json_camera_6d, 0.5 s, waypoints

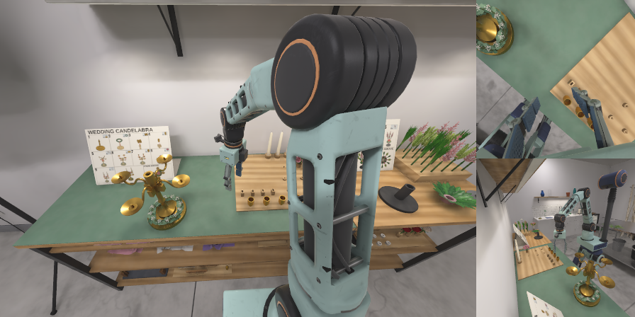R -18 87 669, -1 76 65, 46 -57 68, 78. Base. Camera 677, 0 -77 -64
{"arm": {"position": [-0.018, 0.087, 0.669], "rotation": [-0.886, -0.305, 0.349, 0.463, -0.571, 0.678], "gripper": 0.078}, "base": [0.000, 0.000, 0.000]}

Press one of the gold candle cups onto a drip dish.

{"arm": {"position": [0.059, 0.162, 0.718], "rotation": [-0.886, -0.304, 0.351, 0.464, -0.573, 0.675], "gripper": 0.078}, "base": [0.000, 0.000, 0.000]}
